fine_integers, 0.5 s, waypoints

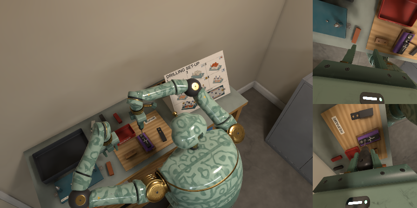R 438 111 197, -1 1 -100, -99 15 1, 33. L 402 314 163, 1 1 -100, -1 -100 -1, 50. Base. Camera -222 366 1269, 53 -29 -79, -55 -83 -6
43768,11100,19702,-20499,23799,195,3308,40175,31449,16325,-31361,109,-140,5044,0,0,0

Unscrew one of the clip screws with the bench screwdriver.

43834,11226,19453,-30049,8862,229,0,40200,31470,16309,-31429,39,-72,5044,33,0,-4
